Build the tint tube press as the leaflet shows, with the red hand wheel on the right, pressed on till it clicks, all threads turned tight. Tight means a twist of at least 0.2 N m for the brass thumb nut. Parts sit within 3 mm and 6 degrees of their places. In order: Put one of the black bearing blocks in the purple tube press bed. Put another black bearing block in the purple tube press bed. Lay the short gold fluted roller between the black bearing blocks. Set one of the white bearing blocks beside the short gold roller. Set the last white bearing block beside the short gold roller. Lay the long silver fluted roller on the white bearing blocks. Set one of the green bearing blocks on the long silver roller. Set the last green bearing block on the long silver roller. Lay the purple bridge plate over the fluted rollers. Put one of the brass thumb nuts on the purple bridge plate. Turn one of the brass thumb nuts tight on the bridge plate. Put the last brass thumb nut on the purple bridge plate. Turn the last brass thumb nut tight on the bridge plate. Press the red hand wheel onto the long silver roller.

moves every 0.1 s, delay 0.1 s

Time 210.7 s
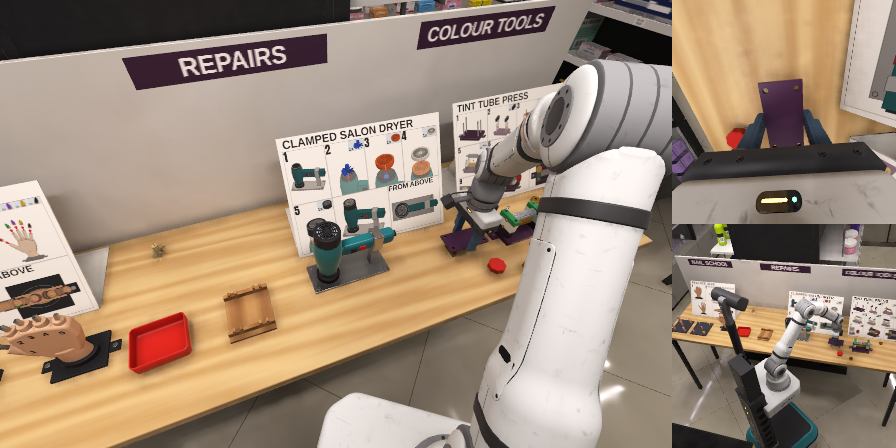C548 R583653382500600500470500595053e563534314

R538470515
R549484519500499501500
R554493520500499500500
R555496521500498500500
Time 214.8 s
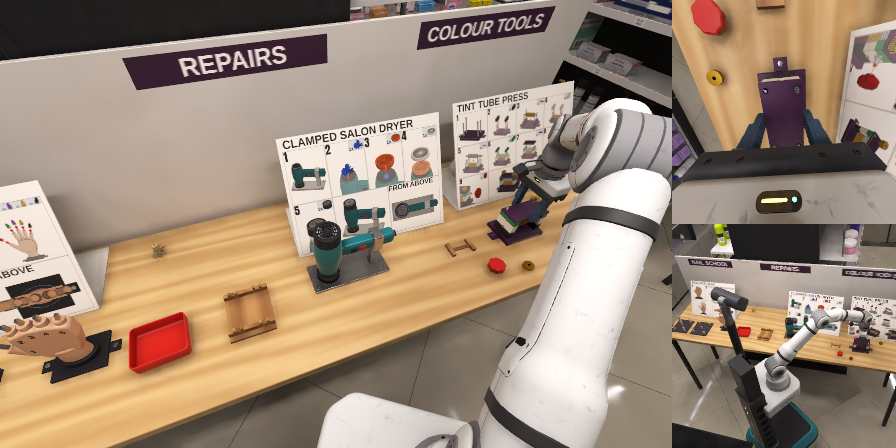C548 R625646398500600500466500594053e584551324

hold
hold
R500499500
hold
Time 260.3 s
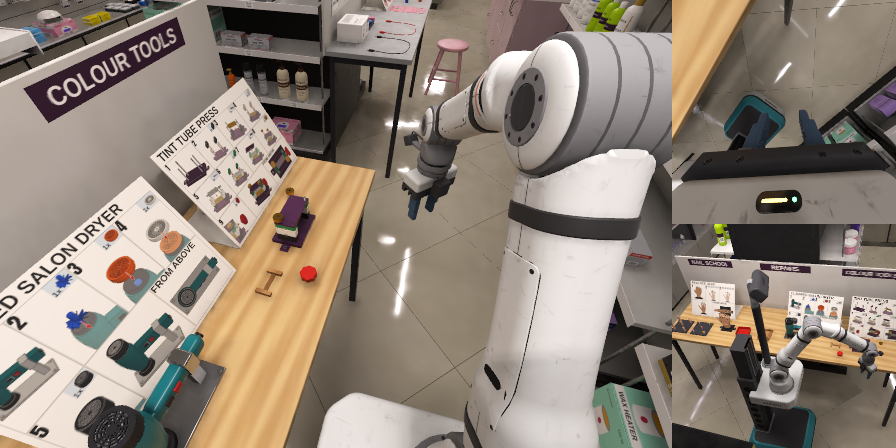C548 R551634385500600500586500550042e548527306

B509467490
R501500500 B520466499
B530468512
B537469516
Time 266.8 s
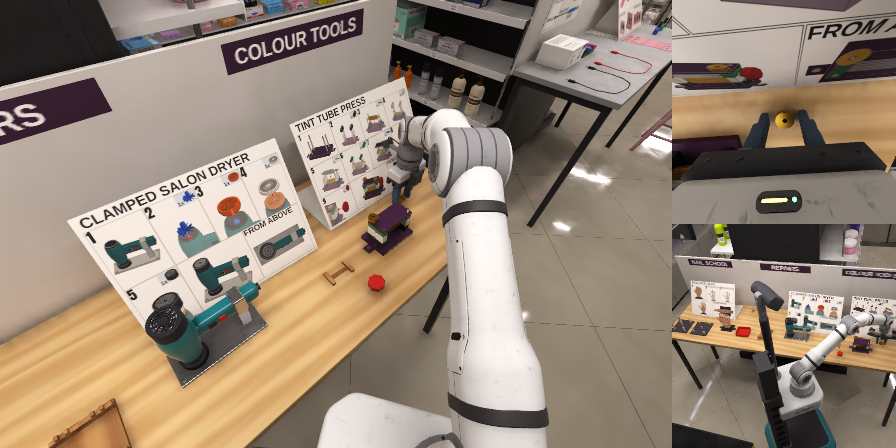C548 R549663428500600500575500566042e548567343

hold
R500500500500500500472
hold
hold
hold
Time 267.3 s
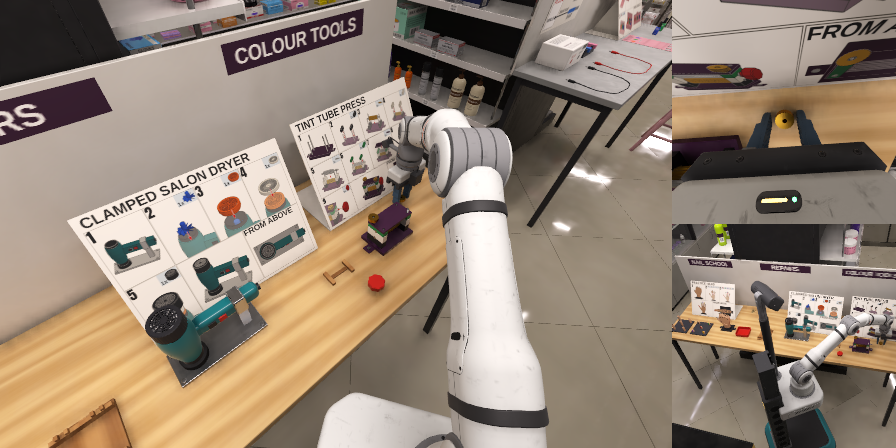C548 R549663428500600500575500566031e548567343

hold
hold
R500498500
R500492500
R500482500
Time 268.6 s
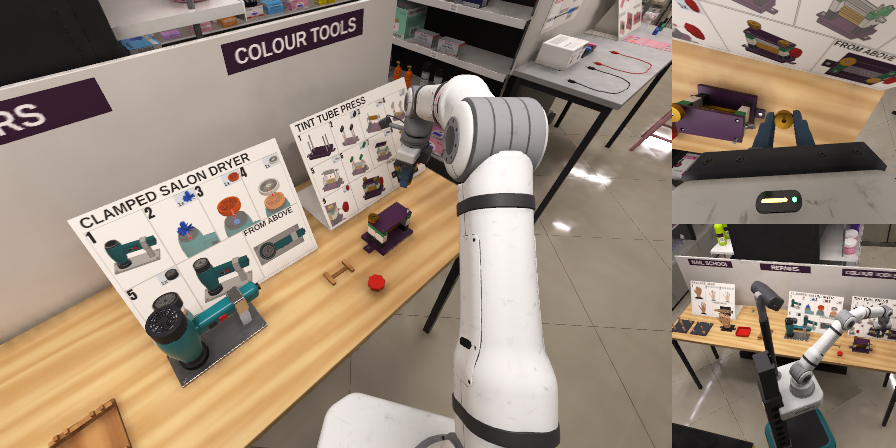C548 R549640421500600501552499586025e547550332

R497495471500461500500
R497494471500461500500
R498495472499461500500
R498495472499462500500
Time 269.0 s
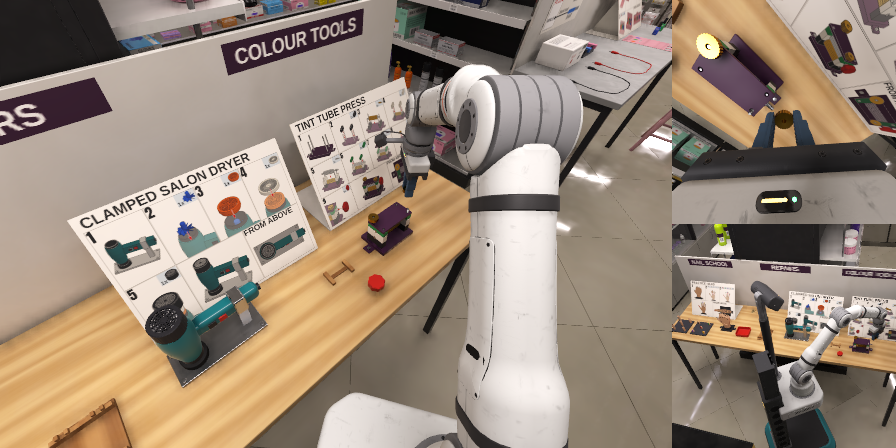C548 R548638408500600501491499600025e547540324

R498496474500463500500
R497498477500466500500
R498503483500477500500
R499508490499488500500
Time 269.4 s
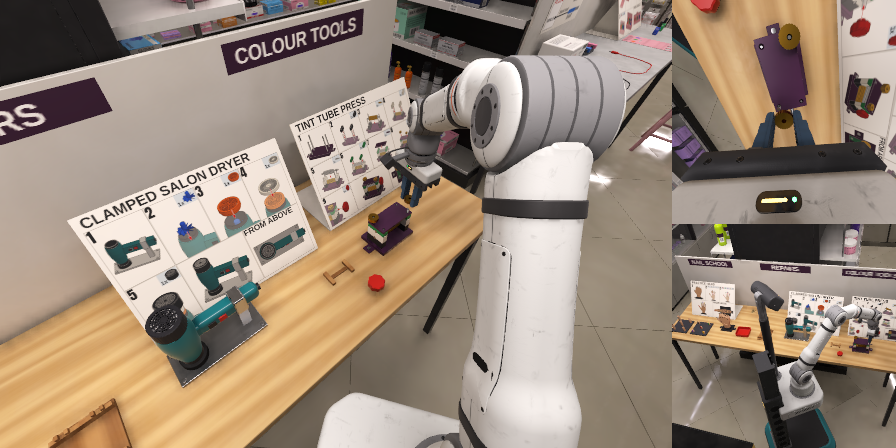C548 R547637398500600501442499582025e546533316

R500506496
hold
hold
hold
R500500500
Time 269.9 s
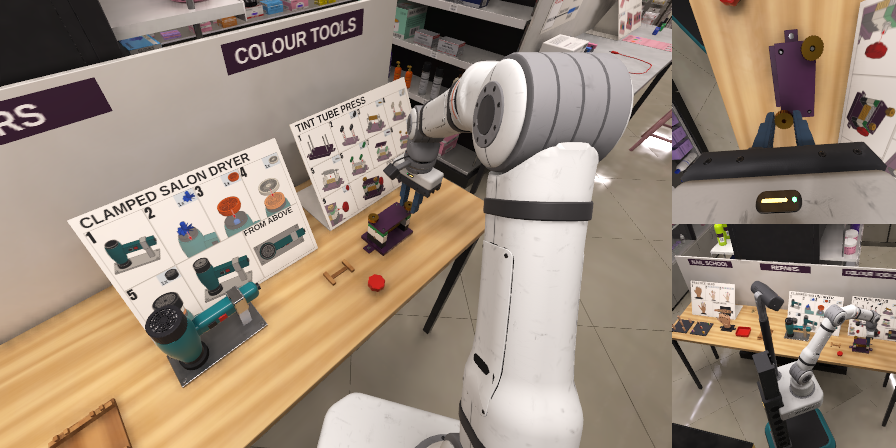C548 R547639395500600500434500575025e546533315

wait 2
R500500501
R500501502
R500501503
R500501503
R501501502501500500500
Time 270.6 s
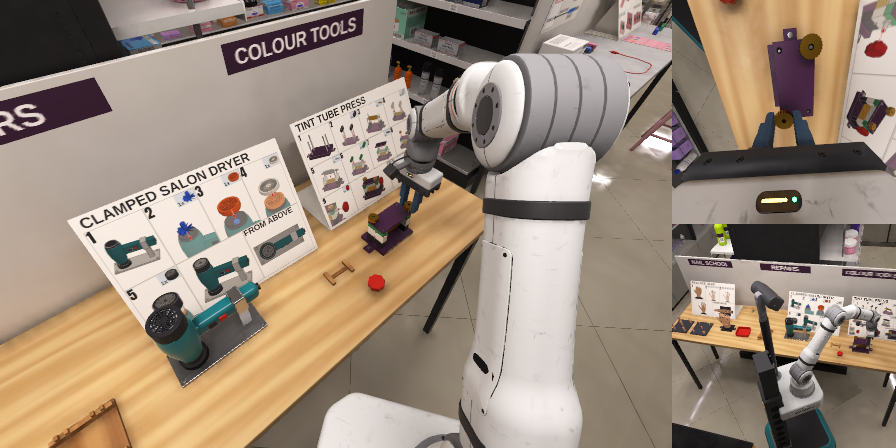C548 R547640396500600500434500575025e546533316

R501502501
R500502501
R499502501
R499501500
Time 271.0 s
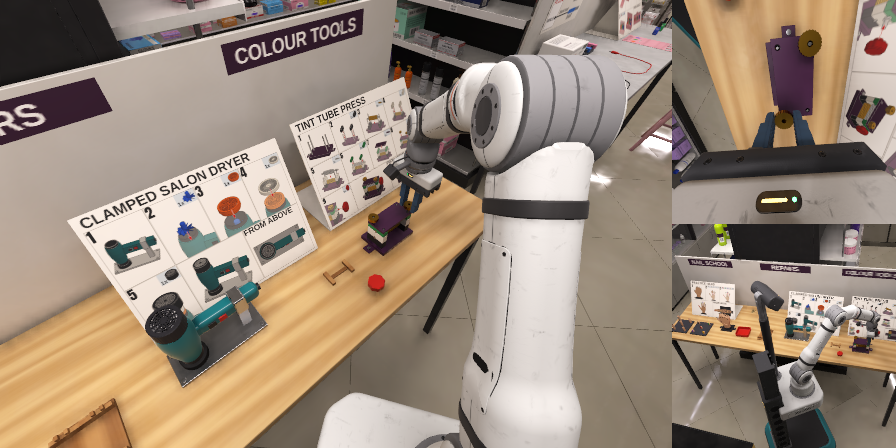C548 R547640396500600501434499575025e546534316

R499500498
R500500498
R501500499
R502502499
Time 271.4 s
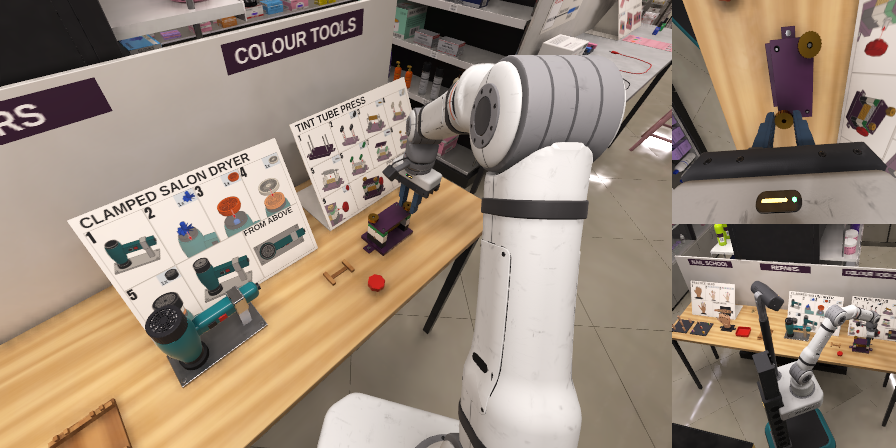C548 R546641396500600501434499575025e546534316

R501504500
R500505500
R499506500
R499505500
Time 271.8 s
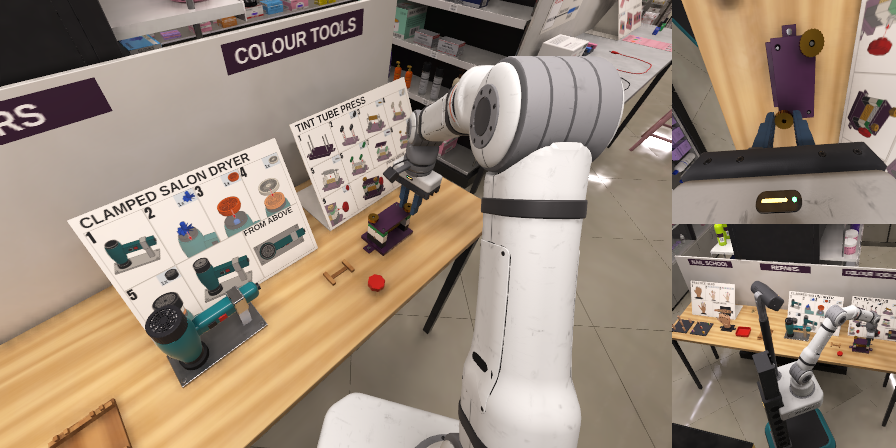C548 R547642396500600501434499575025e546534317

R500500500
hold
hold
hold
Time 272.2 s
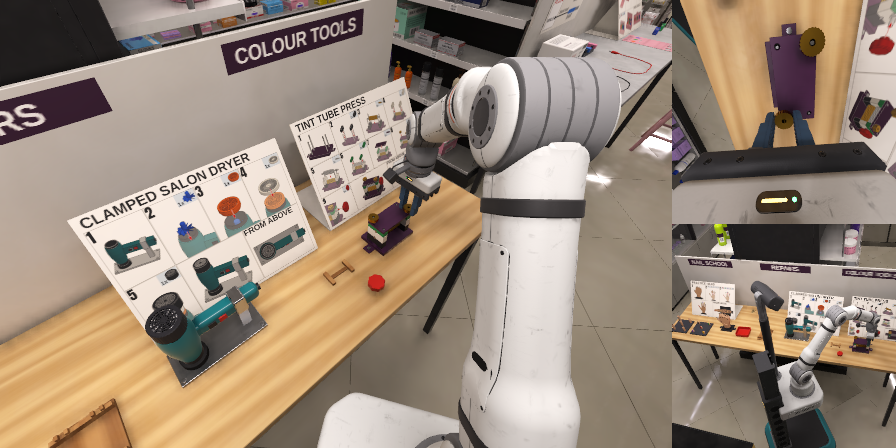C548 R547643396500600501434499575025e546535317

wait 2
R499500500500502500506
R499500500500511500500
R499500500500524500500
R499501500500539500500
R499501500500551500500
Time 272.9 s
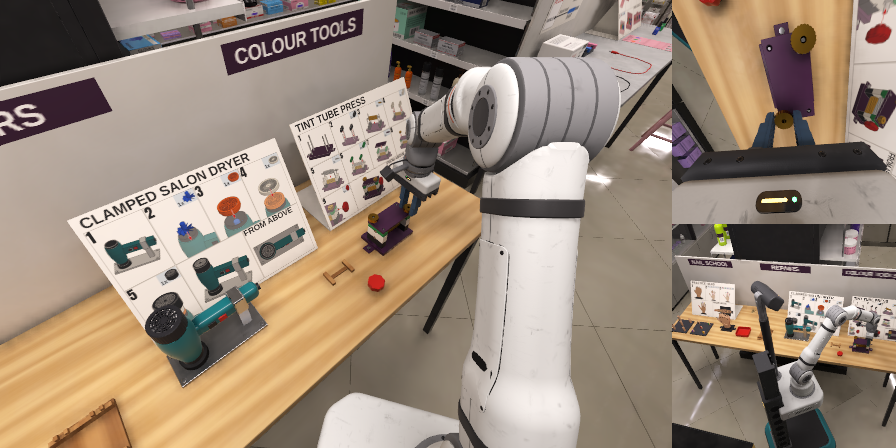C548 R547643396501600501447500585026e546535317

R499501500501557500500
R499500499501558500500
R500500499501558501500
R500500499500556501500
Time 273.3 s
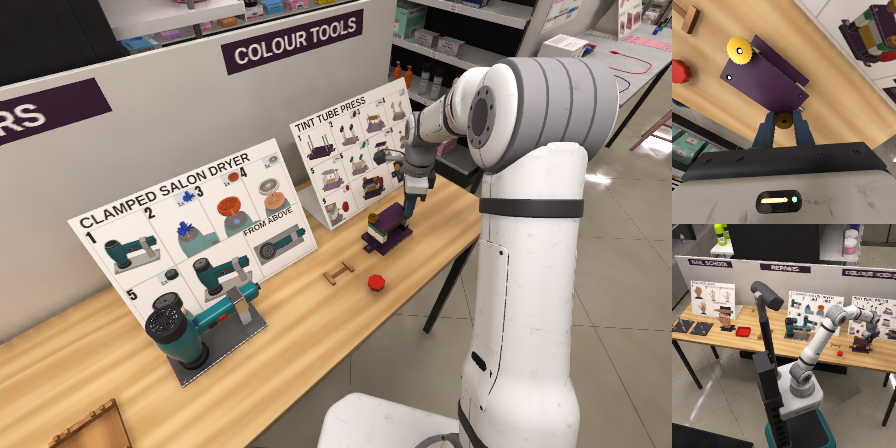C548 R547643396501600501520499598026e546535317

R500500499500544500500
R500500499500529500500
R499500499500521500500
R499500499500520500500
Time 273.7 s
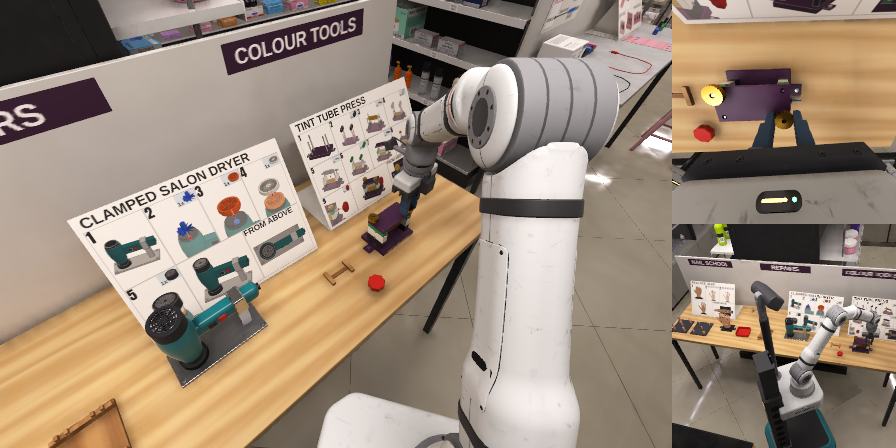C548 R547643396501600501574499568025e546535317

R499500499500519500500
R499500499500520500500
R499500499500523500500
R499500499501525500500
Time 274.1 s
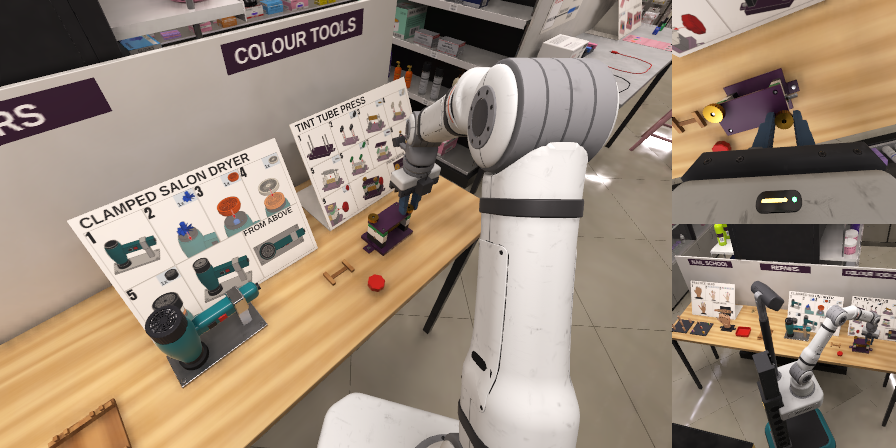C548 R547643396501600501590499544025e546535318

R499500499501517500500
hold
hold
hold
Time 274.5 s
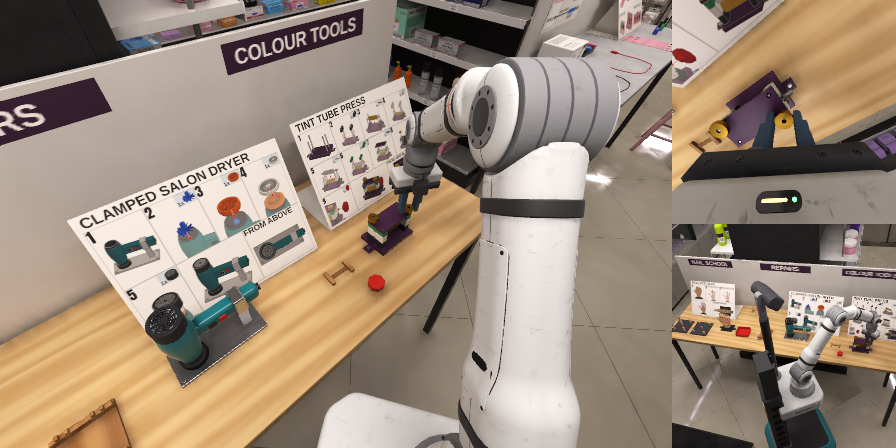C548 R547643396501600501598499522025e546535317

R500499500500500500500
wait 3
R499500499500488500510
R499500499499473500500
R500500499499457500500
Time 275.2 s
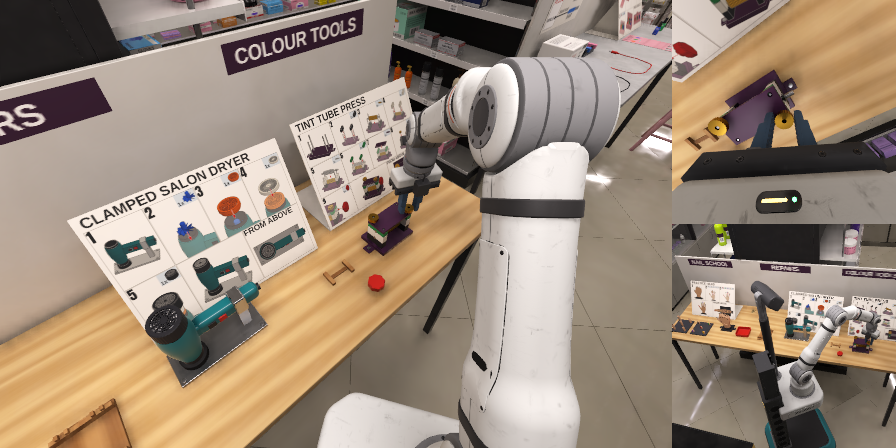C548 R547643396501600501595499532033e546535317

R501500500499446500500
R502500499500441500500
R501500499500439500500
R500500500500439500500
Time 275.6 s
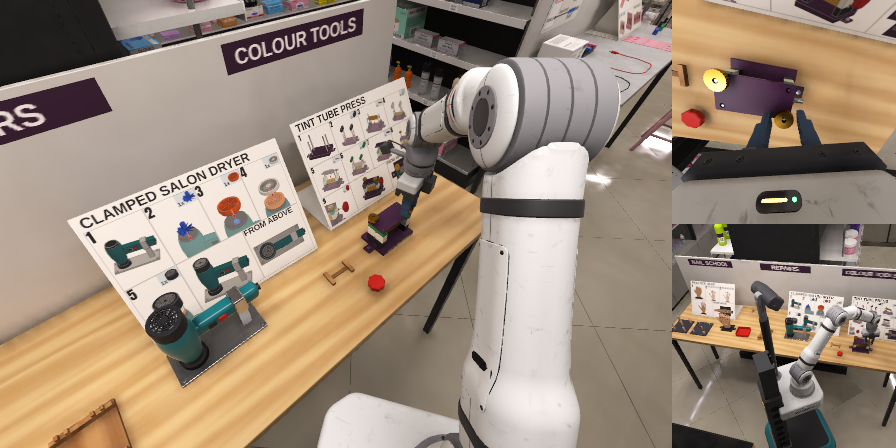C548 R547643396500600501546499589035e546535317

R500500500499439500500
R500500500499439499500
R500499500500439499500
R500499500500439500500
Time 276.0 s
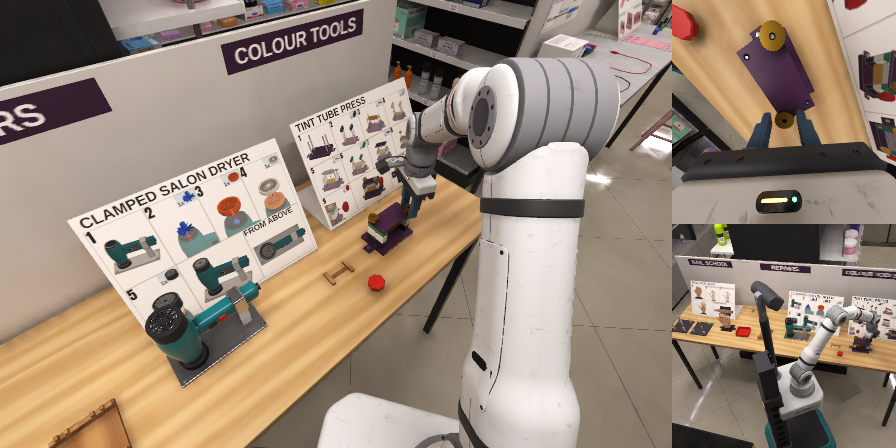C548 R547643396501600501462500593035e546535317

R500500500499439500500
R500500500499438500500
R500500500499438500500
R500499499500439500500
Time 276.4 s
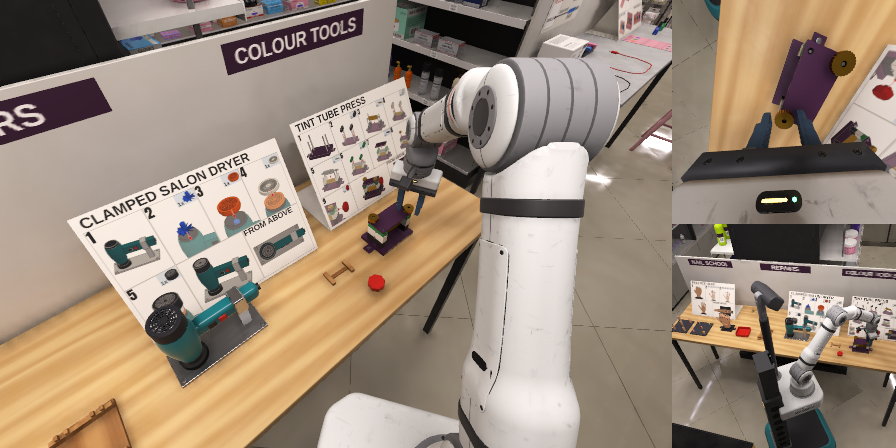C548 R547643396501600501409500541035e546535317

R500500500500439500500
R500500500500439499500
R500500500499439499500
R500500500499439500500
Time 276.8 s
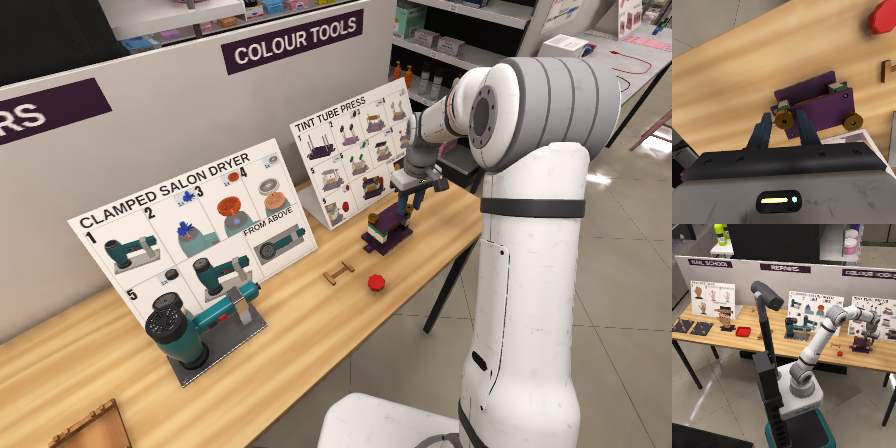C548 R547643396501600501415501447035e546535317

R500500500499439500500
R500500500500439500500
R500499499500439500500
R500499499500439500500
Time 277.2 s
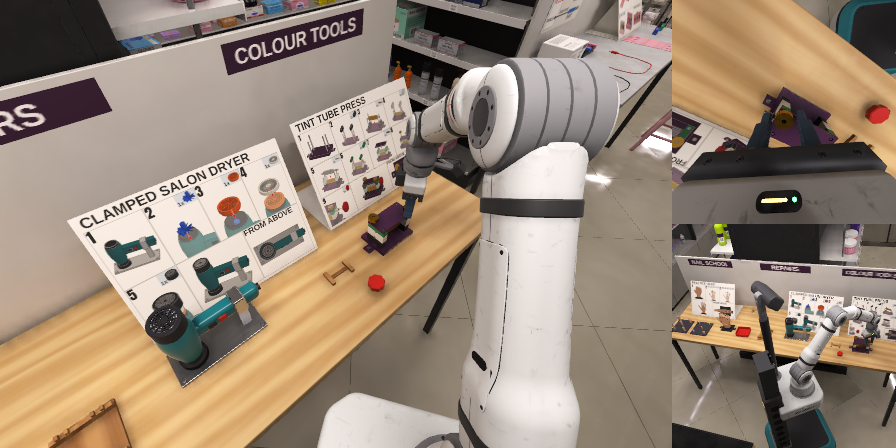C548 R547643396500600501486501401035e546535318

R500500500500441499500
R500500500500451499500
R500500500500466500486
R500499500500492500500
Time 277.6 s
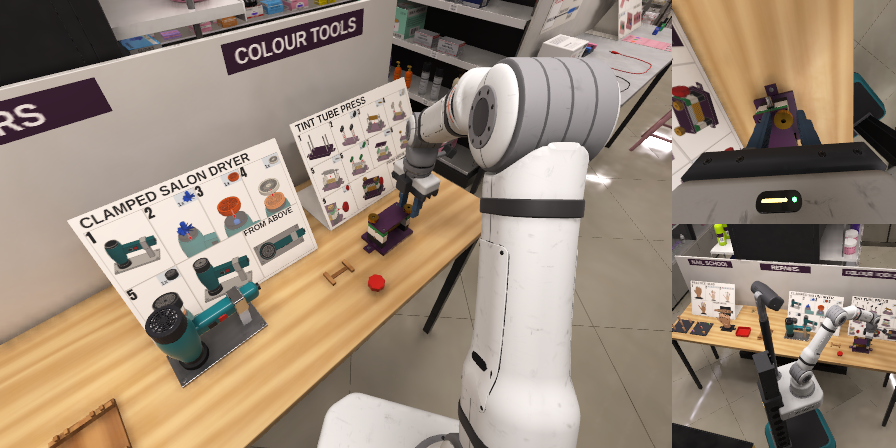C548 R547643396501600501558500419035e546535317

R500500500500517500500
R500500500500540500500
R500500499500554501500
R500500499500561500500
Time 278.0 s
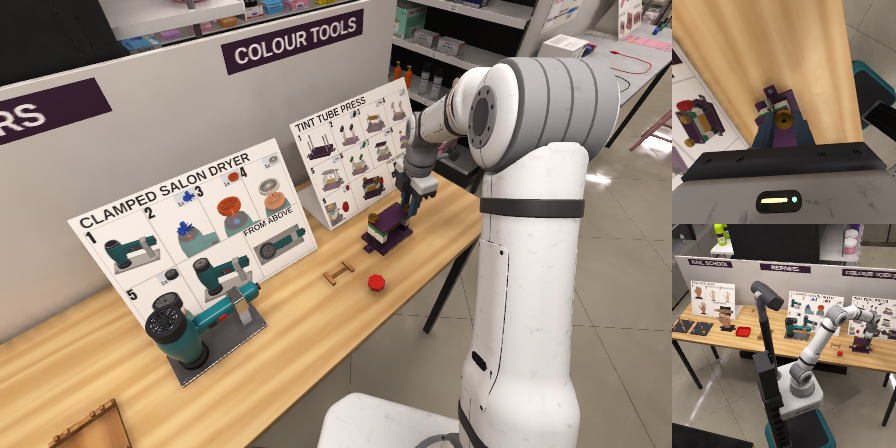C548 R547643396501600501530501405026e546535317

R500500499500562500500
R500500499501561500500
R500500499501561500500
R500500499500561500500
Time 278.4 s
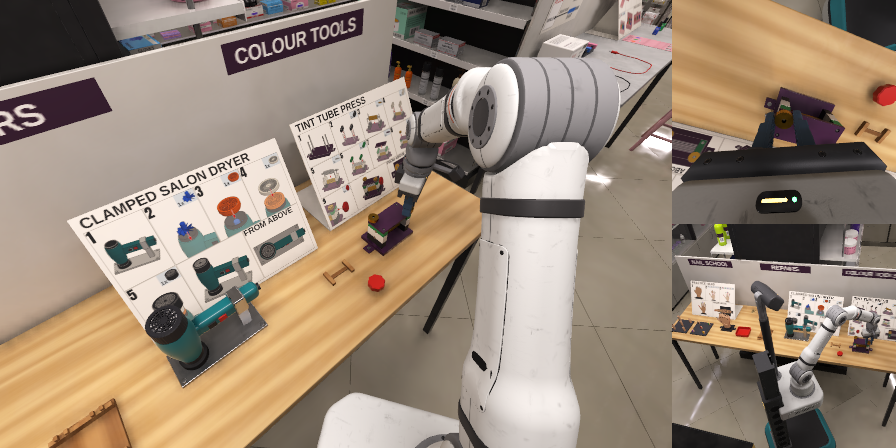C548 R547643396501600501447501415026e546535317

R500500499500561500500
R500500499501561500500
R500500499501561500500
R500500499500561501500
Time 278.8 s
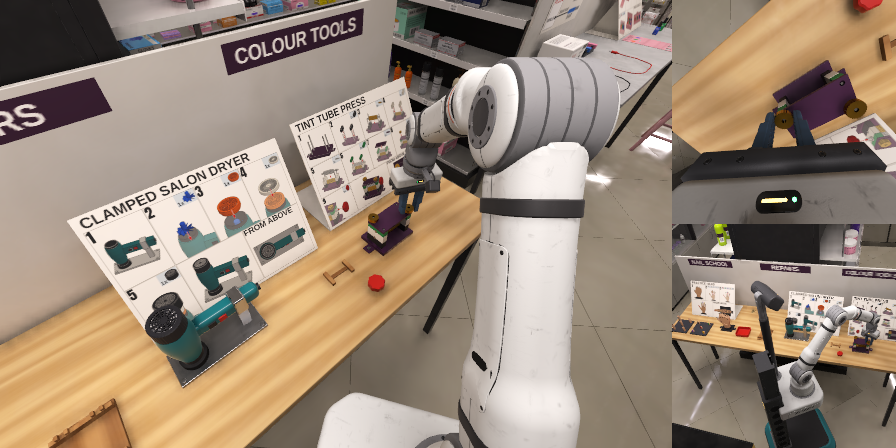C548 R547643396501600501401501486026e546535317

R500500499500561501500
R500500499500562500500
R501499499501562500500
R501499499501561500500
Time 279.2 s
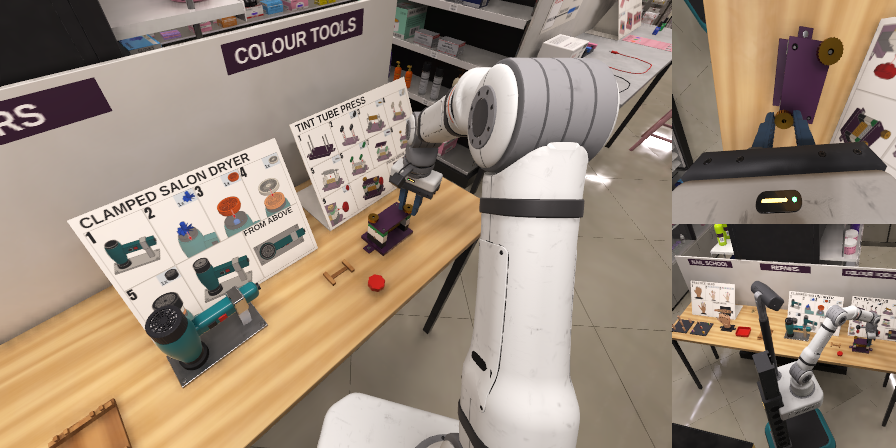C548 R547643396501600501426500567026e546535317

R501499499501558500500
R501499499500545500500
R501499499500531500500
R501499499500522500500
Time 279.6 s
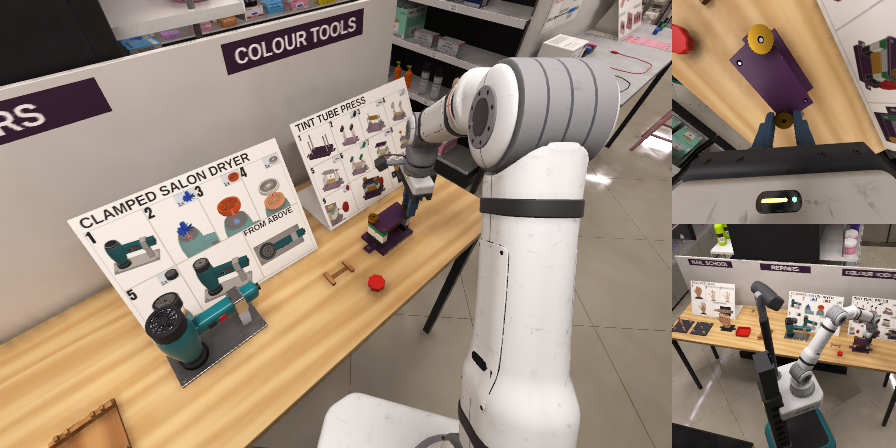C548 R547643396501600501489499599026e546535317

R501499499500520500500
R500499499500520500500
R500499499500523500500
R500499499501536500500
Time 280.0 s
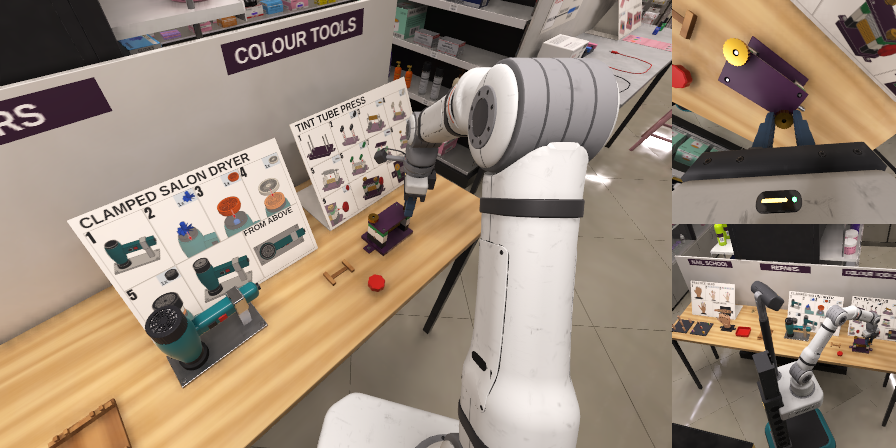C548 R547643396501600500519499598026e546535317

R500499499501551500500
R500499499501559500500
R500499499501559500500
R500499499501549500500
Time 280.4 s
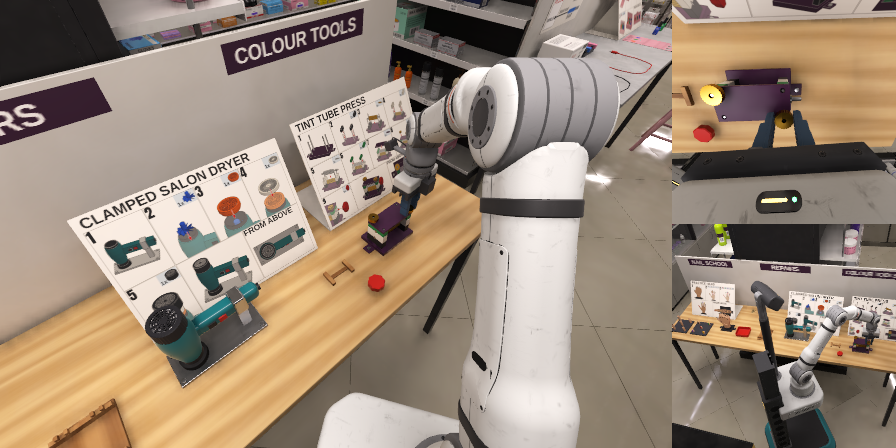C548 R547643396501600501578499562026e546535317

R500499499500536500500
R500499499500520500500
hold
hold
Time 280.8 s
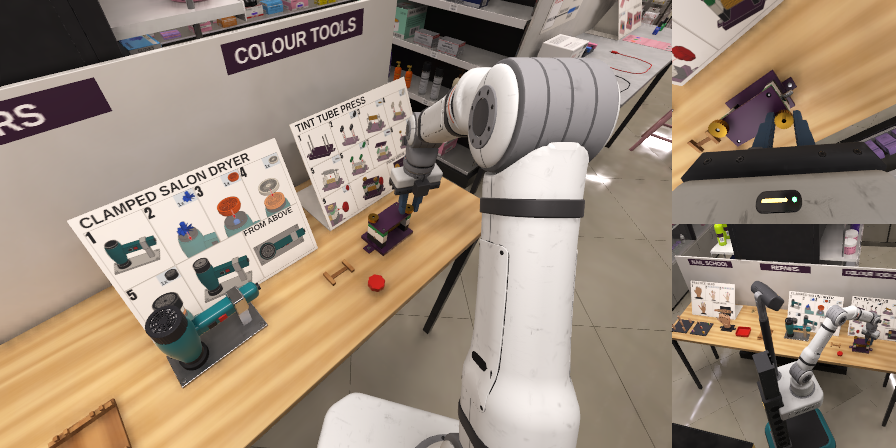C548 R547643396501600501597499522026e546535317

hold
R500499499500488500510
R500499499500474500500
R500499499499457500500
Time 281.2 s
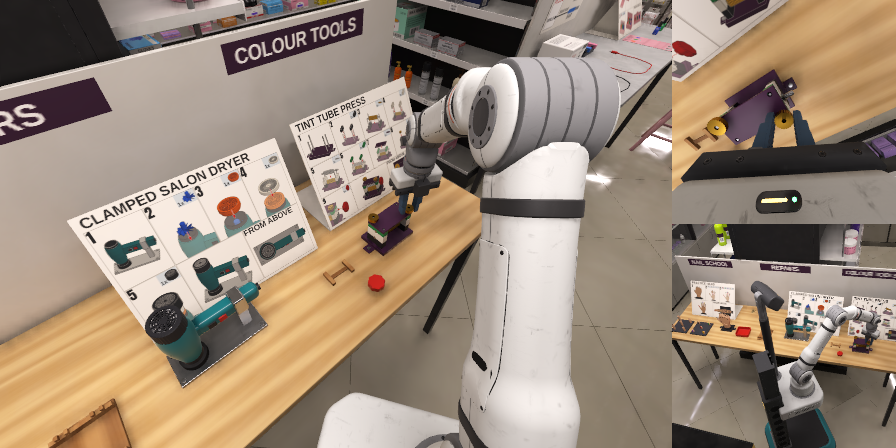C548 R547643396501600501595499532027e546535317

R500499500499445500500
R500500501500440500500
R500500500500439500500
R501499500500439500500
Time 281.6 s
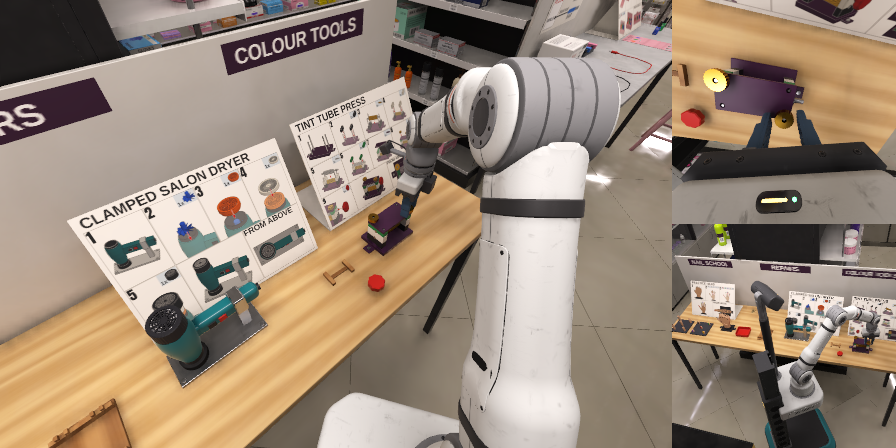C548 R547643396500600501546499589036e546535317

R500500500499439499500
R500500500499439499500
R500500500499439500500
R500499500500439500500
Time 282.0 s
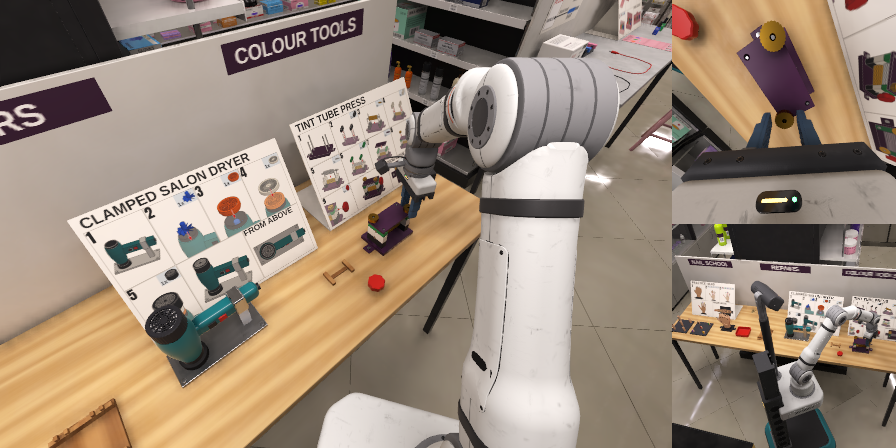C548 R547643396501600501462500592036e546535317

R500500500500439500500
R500500499499439500500
R500500500499439500500
R500500500499439500500
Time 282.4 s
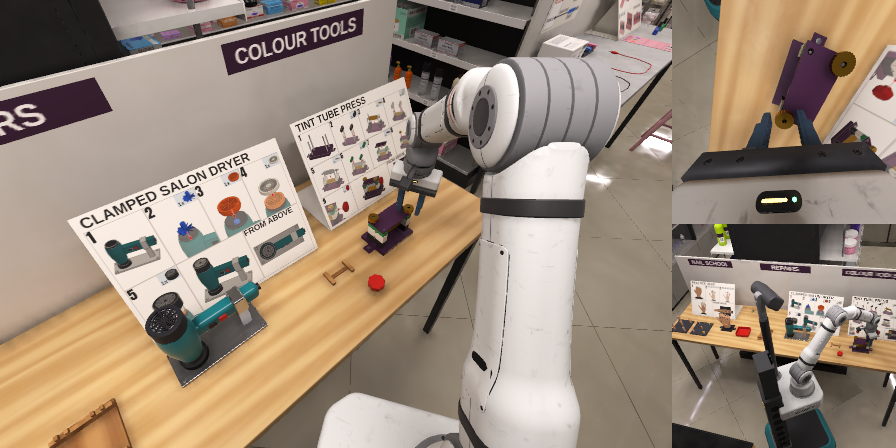C548 R547643396501600501409500541036e546535317

R500499500500439500500
R500499500500439500500
R500500500500439499500
R500500500500439499500
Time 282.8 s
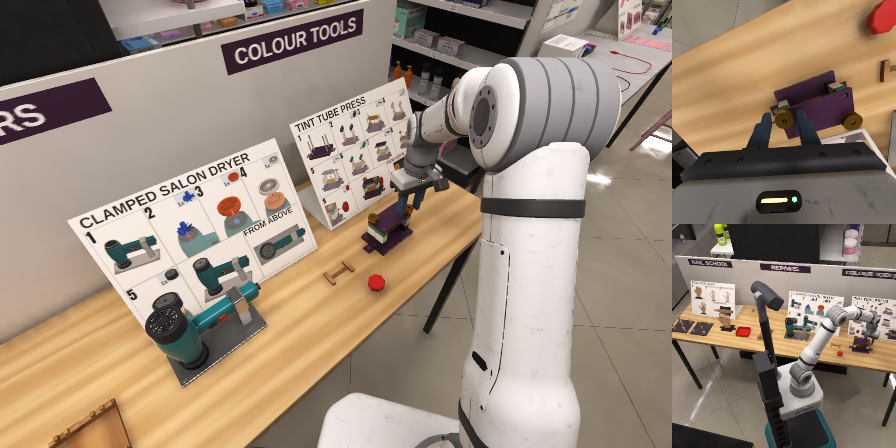C548 R547643396500600501415501447036e546535317

R500500499499439500500
R500499500499439500500
R500500500500439500500
R500500500500439500500
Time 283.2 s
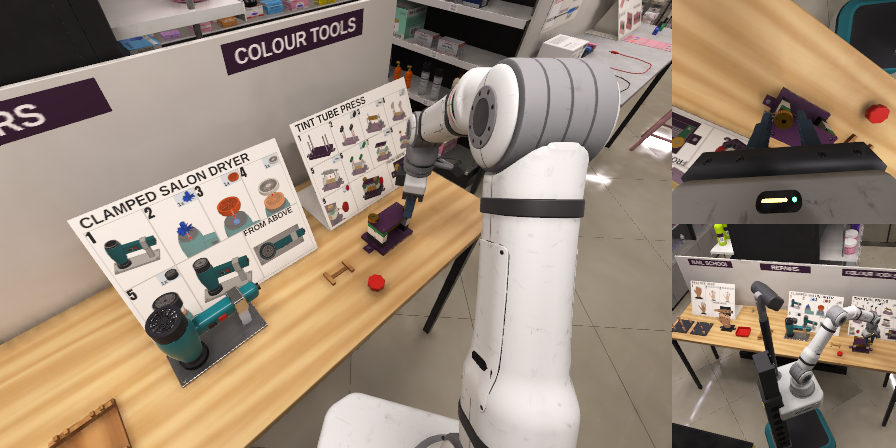C548 R547643396500600500475501403036e546535318

R500500499500441499500
R500500500500451499500
R500500500500465500486
R500499500500492500500
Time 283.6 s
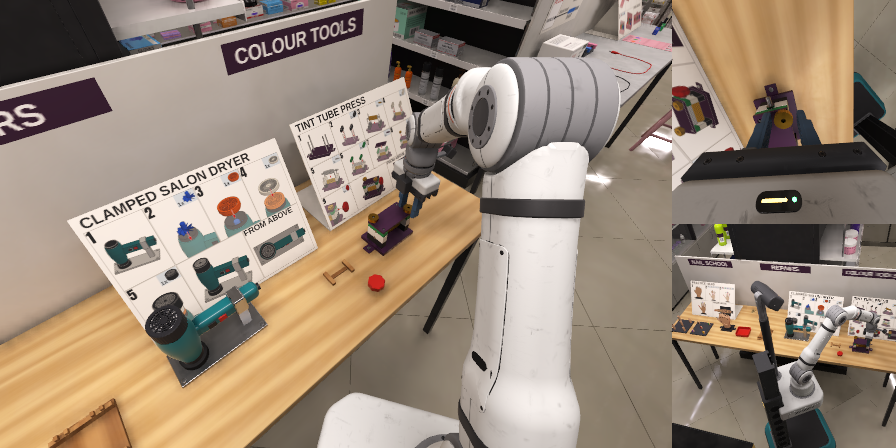C548 R547643396501600501558500418036e546535317

R500499500500518500500
R500499500500540500500
R500499499500554500500
R500499499501560500500
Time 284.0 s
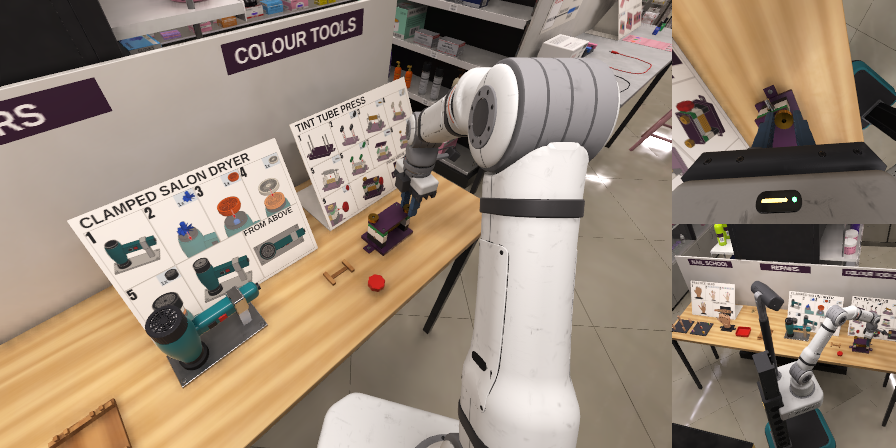C548 R547643396501600501530500405026e546535317

R500499499501561500500
R500499499501561501500
R500499499500562501500
R500499499500562500500
